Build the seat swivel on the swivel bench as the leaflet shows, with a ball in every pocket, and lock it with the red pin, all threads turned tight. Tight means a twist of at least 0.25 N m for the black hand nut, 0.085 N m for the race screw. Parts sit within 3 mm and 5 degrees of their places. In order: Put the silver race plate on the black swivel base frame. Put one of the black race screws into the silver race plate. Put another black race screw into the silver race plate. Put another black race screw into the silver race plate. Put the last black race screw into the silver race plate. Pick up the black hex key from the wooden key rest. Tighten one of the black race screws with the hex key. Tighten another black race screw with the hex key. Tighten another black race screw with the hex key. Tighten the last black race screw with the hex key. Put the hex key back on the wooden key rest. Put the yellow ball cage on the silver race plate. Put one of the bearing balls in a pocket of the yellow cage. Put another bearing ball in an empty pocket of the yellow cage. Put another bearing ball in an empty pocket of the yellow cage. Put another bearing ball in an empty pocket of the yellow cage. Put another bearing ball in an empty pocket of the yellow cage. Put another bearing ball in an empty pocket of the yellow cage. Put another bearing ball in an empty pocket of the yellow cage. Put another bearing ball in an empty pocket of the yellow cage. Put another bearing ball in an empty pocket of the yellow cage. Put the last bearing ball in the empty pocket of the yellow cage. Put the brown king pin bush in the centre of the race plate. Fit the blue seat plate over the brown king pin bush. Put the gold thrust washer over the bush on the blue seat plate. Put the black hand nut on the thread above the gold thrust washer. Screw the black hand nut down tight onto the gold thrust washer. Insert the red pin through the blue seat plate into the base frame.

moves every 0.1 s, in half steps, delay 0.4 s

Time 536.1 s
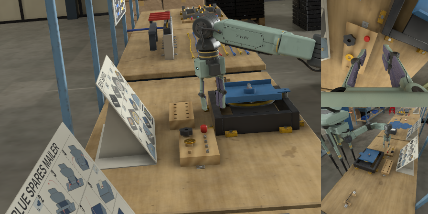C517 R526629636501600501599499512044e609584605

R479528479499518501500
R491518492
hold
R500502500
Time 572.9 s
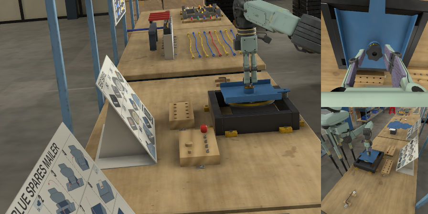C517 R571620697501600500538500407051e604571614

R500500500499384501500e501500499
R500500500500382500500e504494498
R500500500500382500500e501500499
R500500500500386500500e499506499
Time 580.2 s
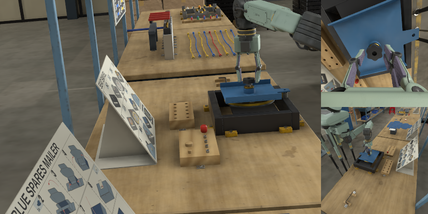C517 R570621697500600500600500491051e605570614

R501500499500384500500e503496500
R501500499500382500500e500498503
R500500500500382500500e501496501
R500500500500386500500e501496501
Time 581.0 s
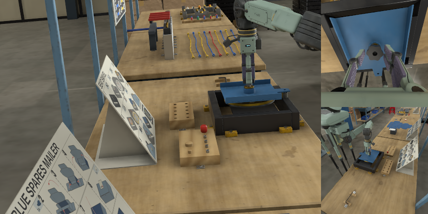C517 R570621697500600500492499600051e605570614

R501500501500392500500e499500501
R499500501500432500500
R500500500500476500460
R500500500500496500460
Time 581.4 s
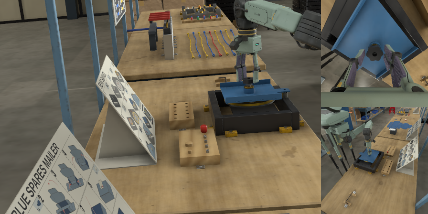C517 R571621697500600500413500549051e605570614

R500500500500500500460
R500500500500500500460
R500500500500502500490
R500500500500502500490
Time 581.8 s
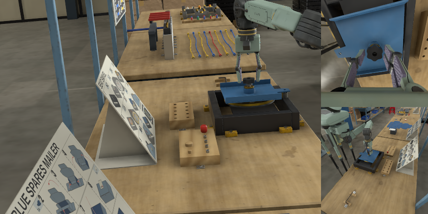C517 R571621697500600500402500521050e605569614

R500500500500500500490
hold
R500500500500508500500
R500500500500548500500
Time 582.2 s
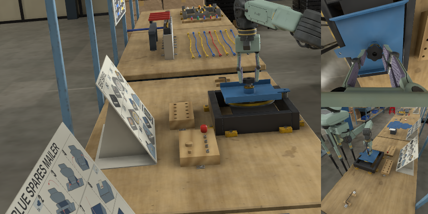C517 R571621697500600500402500521042e605569614

R501500499500592500500e479546497
R500500500500612500500
R500500500500616500500e484534499
R500500500500616500500e493518499
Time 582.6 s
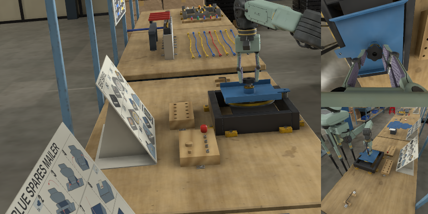C517 R571621697500600500404500528042e604571614

R500500500500618500500e501500499
R501500499500616500500e500502500
R501500499500614500500e503496500
R501500499500618500500e497504503
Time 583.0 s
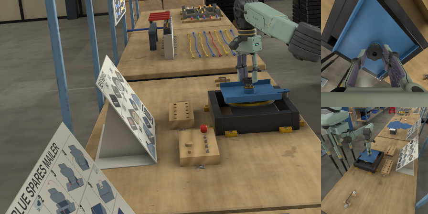C517 R570621697499600500456500590042e601579614

R501500499500618500500e499500501
R501500499499614499500e500498500
R501500499500614500500e499502501
R501500499500616500500e503494500
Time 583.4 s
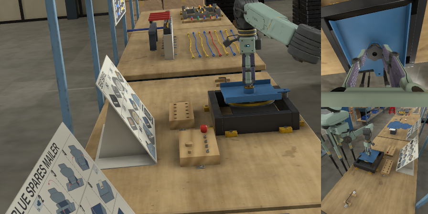C517 R570621697499600500550500586042e601579614

R501500499500616500500e500496503
R501500499500614500500e501496501
R501500499500614500500e496508502
R501500499499616501500e499500501
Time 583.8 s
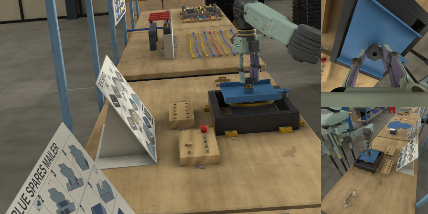C517 R570621697500600501596500528042e601579614

R501500499499616501500e499500501
R501500499500618500500e500500500
R501500499500614500500e504494498
R501500499500614500500e501500499
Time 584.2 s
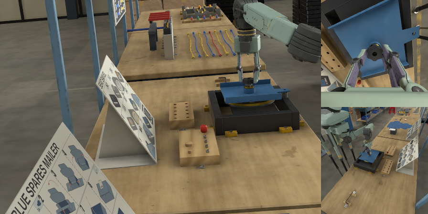C517 R570621697500600500577500436042e600579614

R501500499500614500500e503494500
R501500499500618500500e497506500
R501500499500608500500
R501500499500568500500
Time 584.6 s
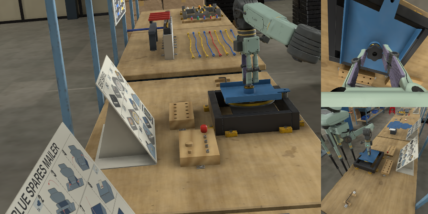C517 R570621697500600500512500401042e600579614

R500500500500524500500
hold
hold
R500500500500500500510
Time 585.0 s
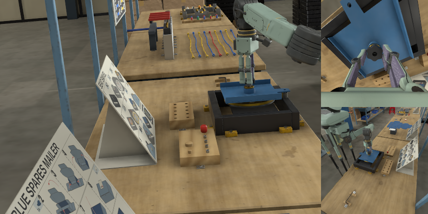C517 R571621697500600500434500425042e599582614

R500500500500500500509
hold
hold
R500500500500492500500
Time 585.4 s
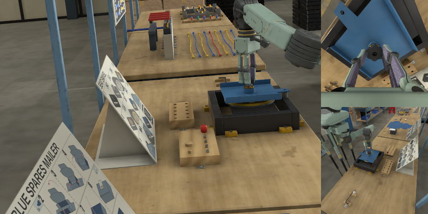C517 R571621697500600500433500426042e599583615

R500500500500450500500
R500500500500408500500e521458495
R500500500500388500500
R499500499500382500500
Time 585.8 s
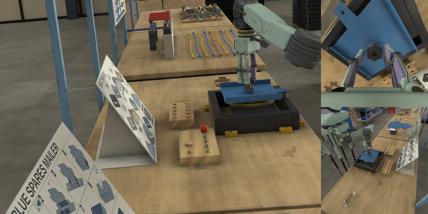C517 R571621697500600500433500426051e599582615

R499500499500382500500e521460500
R500500500500386500500e511480499
R500500500500384500500e503500497
R500500500501384501500e500506497
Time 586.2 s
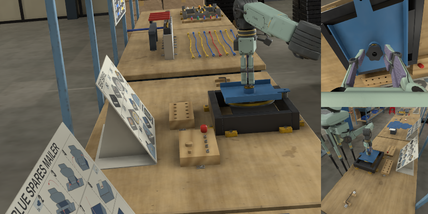C517 R571621697500600500495500400051e603573614

R499500499500386500500e500504497
R500500500500386500500e499502499
R500500500500386500500e503494500
R500500500500384500500e501500499
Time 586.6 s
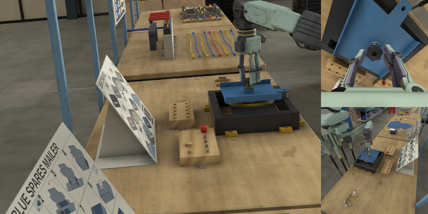C517 R570621697500600500573500432051e605571614

R500500500500382500500e503496500
R500500500500384500500e500502500
R501500499500382500500e497508500
R501500499500384500500e501498501
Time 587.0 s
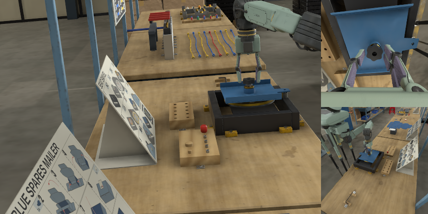C517 R570621697500600500599500512051e605570614

R500500500500384500500e500498500
R500500500500386500500e500498500
R500500500500386500500e501500499
R500500500499382499500e495506503
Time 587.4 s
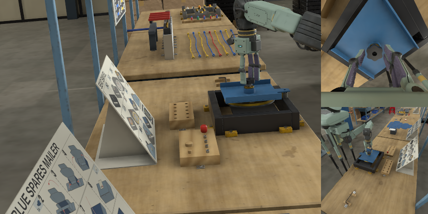C517 R570621697500600501554500584051e605570614

R500500500500382500500e499500501
R500500500500386500500e500500500
R501498499500382500500e506488503
R500500500500390500500e501496501
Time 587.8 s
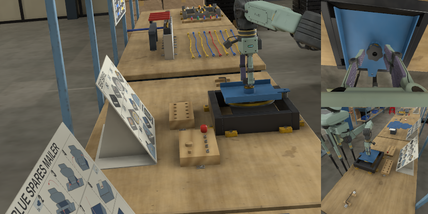C517 R571621697500600500471500596051e605571614

R500500500500432500500
R501500501500478500460e497506500
R500500500500496500460
R500500500500500500460
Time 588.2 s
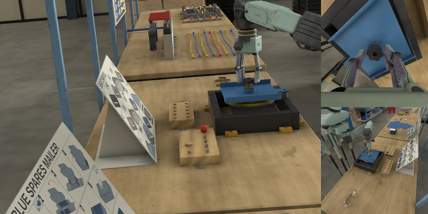C517 R570621697500600500408500539051e605569614

R500500500500500500460
R500500500500500500490
R500500500500500500490
R500500500500510500490
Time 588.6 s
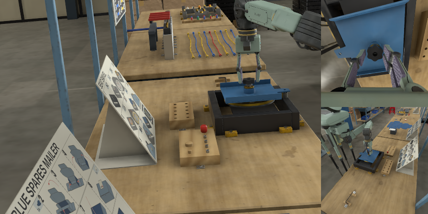C517 R570621697500600500402500521043e605570614

R500500500500550500500
R500500500500592500500
R500500500500612500500
R500500500500616500500e484534499
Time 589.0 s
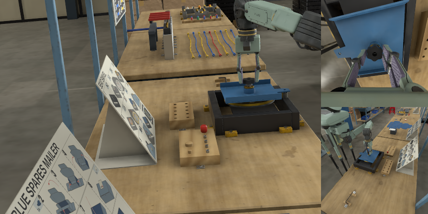C517 R571621697500600500402500521042e605570614

R500500500500618500500e490522499
R501500499500616500500e500500500
R501500499500618500500e501496501
R501500499500618500500e503496500
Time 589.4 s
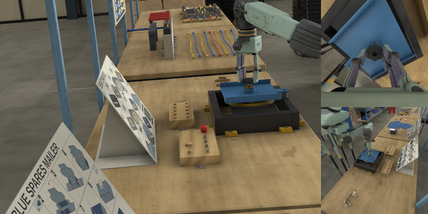C517 R570621697499600500437500578042e601578614

R501500499500614500500e497508500
R501500499500616500500e499502501
R501500499499616499500e500498500
R501500499500618500500e500500500
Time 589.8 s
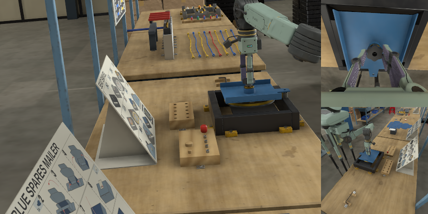C517 R570621697499600500519500598042e601579614

R501500499500616500500e503494500
R501500499500616500500e500496503
R501500499499616501500e501494501
R501500499499616501500e497506500
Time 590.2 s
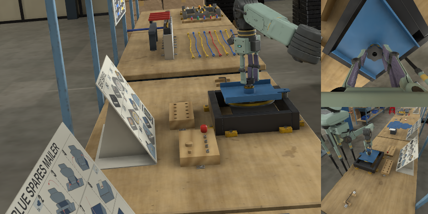C517 R570621697500600501592500539042e601580614

R501500499499616501500e500500500
R501500499500616500500e500500500
R500500497500616500500e503494500
R500500497500616500500e504492498
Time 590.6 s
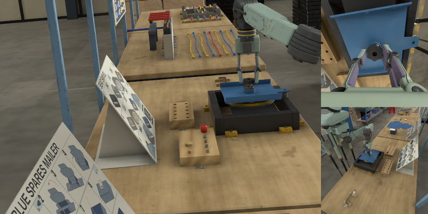C517 R570621697500600501593500464042e600580614

R500500497500616500500e500500500
R501500499500618500500e500502500
R500500500500618500500e497506500
R500500500500608500500
